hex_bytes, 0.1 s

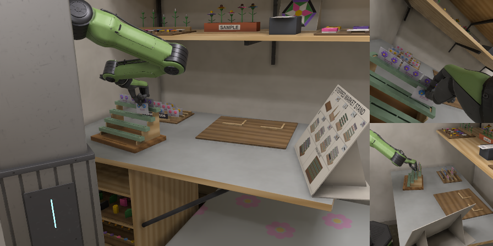R -201 380 1519, 16 97 19, 64 -25 73, 0, tips 21 45 123, 22 58 126, 5 34 78, -9 33 67. Base. Camera 559, -1 30 95, 100 3 0

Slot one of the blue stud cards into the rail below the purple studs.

7FE8048197FF7F981BFFF800800800800800800800800800800800800800800800
